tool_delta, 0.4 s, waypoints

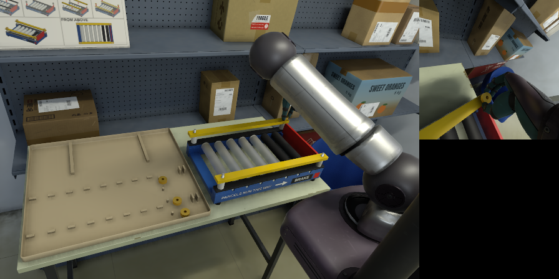R 373 580 991, 0 100 0, 54 0 84, 19, tips 15 31 124, 24 66 125, 6 64 125, -10 42 56, -22 42 51. Base. Camera 710, 8 59 80, 99 -13 0

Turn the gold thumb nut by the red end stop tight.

R500500501500500480502t500498500i500502500m500502500r500499500l500500500 B500500500
